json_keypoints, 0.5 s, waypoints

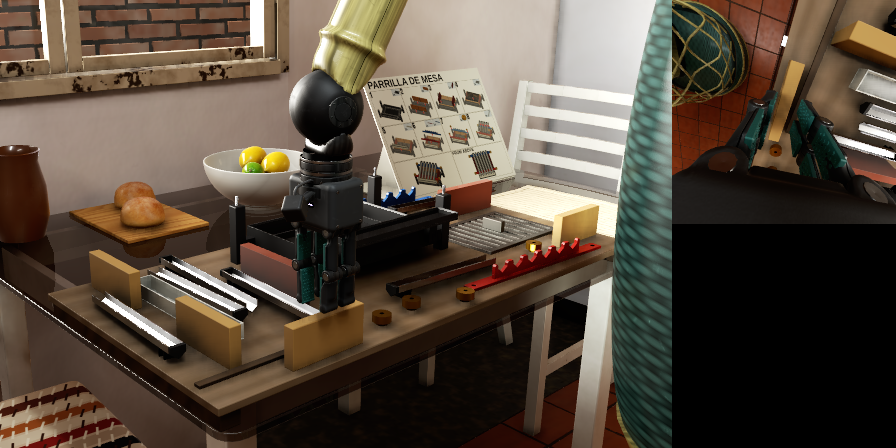R 560 28 126, 0 -1 -100, 99 -10 0, 30. Base. Camera -75 756 515, 62 -73 -30, -76 -65 2
{"arm": {"points": [560.5, 29.6, 246.2, 535.6, 30.7, 126.2, 585.0, 25.7, 126.2]}, "base": [0.0, 0.0, 0.000]}

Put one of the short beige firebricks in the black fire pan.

{"arm": {"points": [561.1, 28.7, 220.6, 536.2, 31.4, 100.7, 585.6, 26.4, 100.6]}}
